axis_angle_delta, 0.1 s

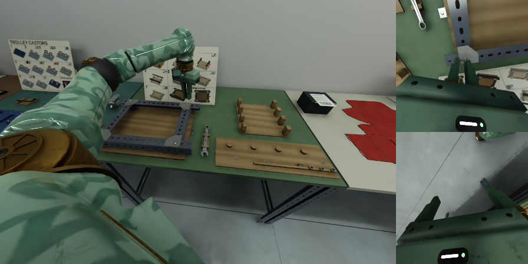R 341 -457 208, 0 -1 -100, 0 100 -1, 110. L 554 464 122, 0 -1 -100, -23 97 -1, 14. Base. Head 42 46. Camera 179 54 448, 51 47 -72, 67 -74 0

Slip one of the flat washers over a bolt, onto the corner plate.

right position: 0.0 0.0 0.0
left position: 0.6 1.7 -1.3; rotation: 0.88 -0.46 0.07 0.6; gripper: 1.2
base: 0.0 0.0 0.0
head: -0.2 0.0
